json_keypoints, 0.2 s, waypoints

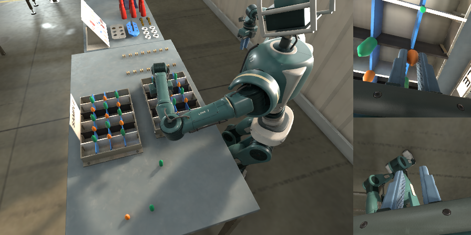R 267 -358 171, 0 0 -100, -38 -93 0, 24. L 463 240 91, 0 0 -100, 65 76 0, 17. Base. Camera -28 860 898, 35 -54 -76, -84 -54 0
{"right": {"points": [267.7, -358.4, 291.1, 275.6, -337.9, 171.1, 259.1, -378.3, 171.1]}, "left": {"points": [462.3, 240.5, 210.5, 474.6, 254.2, 90.5, 450.7, 226.3, 90.5]}, "base": [0.0, 0.0, 0.000]}

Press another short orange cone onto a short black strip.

{"left": {"points": [462.7, 240.0, 204.2, 469.4, 247.4, 84.2, 456.4, 232.2, 84.2]}, "base": [0.0, -0.1, 0.000]}
